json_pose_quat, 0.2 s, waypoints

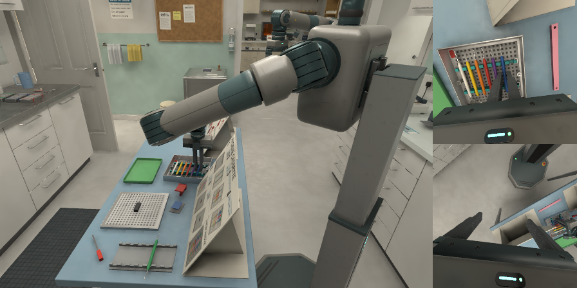R 441 -281 405, 0 0 -100, 0 100 0, 128. L 528 181 24, 0 0 -100, -82 -58 0, 13. Base. Camera -211 884 682, 59 -66 -46, -74 -67 1
{"right": {"position": [0.441, -0.281, 0.405], "rotation": [0.001, 0.000, -1.000, -0.001], "gripper": 0.128}, "left": {"position": [0.528, 0.181, 0.024], "rotation": [0.001, 0.887, -0.461, -0.001], "gripper": 0.013}, "base": [0.000, 0.000, 0.000]}

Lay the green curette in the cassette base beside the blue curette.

{"left": {"position": [0.511, 0.213, 0.081], "rotation": [0.001, 0.888, -0.460, 0.001], "gripper": 0.018}}
